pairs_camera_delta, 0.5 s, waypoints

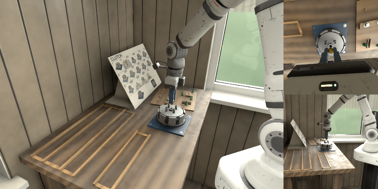R 137 24 839, -1 90 44, 43 -39 81, 17. Base. Camera 507, 1 -90 -44

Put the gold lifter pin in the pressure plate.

position x=+0 y=+19 z=+9 grip=-17 | base forward=+0 left=+0 turn_left=+0.0
